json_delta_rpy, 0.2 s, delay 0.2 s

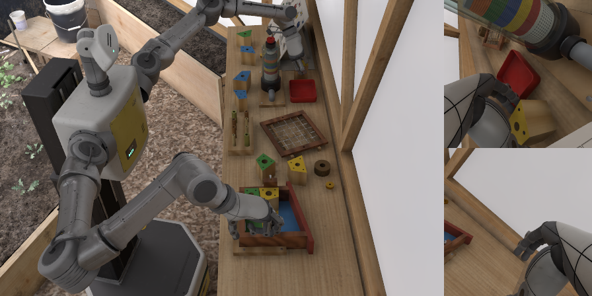R 612 -382 343, 0 0 -100, 94 34 0, 66, tips 12 10 134, 25 92 135, 7 92 135, -11 43 71. L 586 735 63, 38 29 -88, -28 94 19, 63, tips 12 -11 134, 26 -91 136, 7 -90 135, -11 -43 71. Base. Camera 779 -1052 1268, -23 69 -69, 97 25 -7

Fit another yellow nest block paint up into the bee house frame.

{"left": {"position": {"x": -0.1, "y": -0.3, "z": -0.5}, "grip": 0.54, "thumb": {"thumb_x": 0.9, "thumb_y": -4.7, "thumb_z": 0.0}, "index": {"index_x": 0.0, "index_y": 3.2, "index_z": 0.0}, "middle": {"middle_x": 0.0, "middle_y": 4.2, "middle_z": 0.0}}}
